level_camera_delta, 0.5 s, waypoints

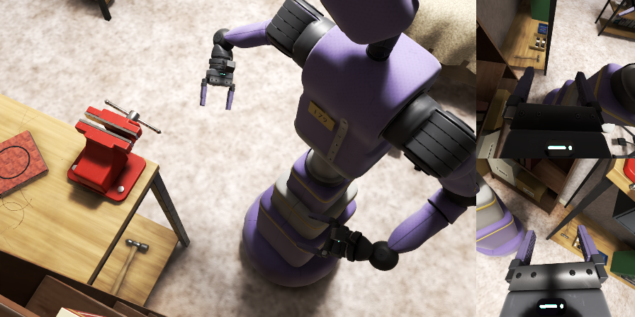R -59 977 620, -14 48 -86, -90 -43 -10, 68. L 172 959 249, -84 36 41, 42 -5 91, 68. Camera 1819, 0 91 42, 100 0 0

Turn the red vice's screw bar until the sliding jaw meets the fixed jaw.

R501548500 L501549499500500500500
